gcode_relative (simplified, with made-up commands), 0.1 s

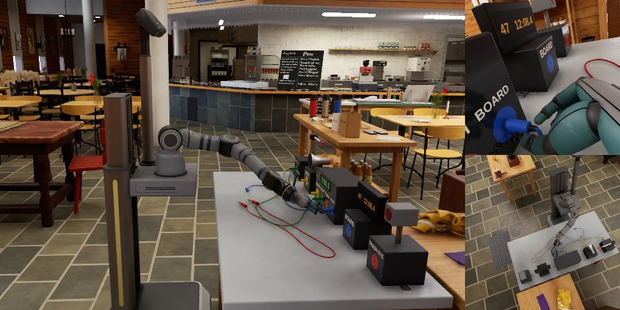R 645 -363 44, 86 0 -50, 0 -100 0, 8, tips 13 24 104, 13 54 105, 6 36 62. Base. Camera 216 -1753 588, 7 97 -23, 100 -6 2

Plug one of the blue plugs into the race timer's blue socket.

G91 G1 X0.0 Y0.0 Z0.0 A0.0 B0.0 C0.0 S2.5
M100 (thumb) 0.1 1.9 0.0
M100 (index) 0.1 -1.6 0.0
